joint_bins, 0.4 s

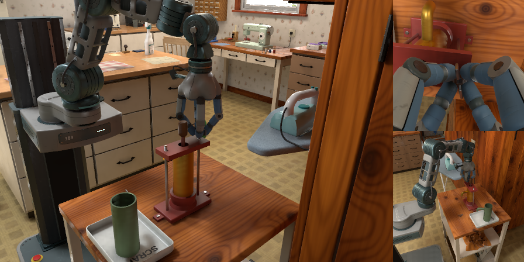R joints -9 -19 19 92 -1 70 -26, 574 218 226, 0 0 -100, 57 82 0, 13, tips 0 -15 157, 16 0 157, 0 17 157, -15 0 157. Torso joints 586. Camera 1190 -279 564, -72 57 -40, 62 79 2

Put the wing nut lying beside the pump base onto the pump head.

128 128 129 130 128 125 128 0 128 120 132 140 128 134 128 142 135 115 128 135 128
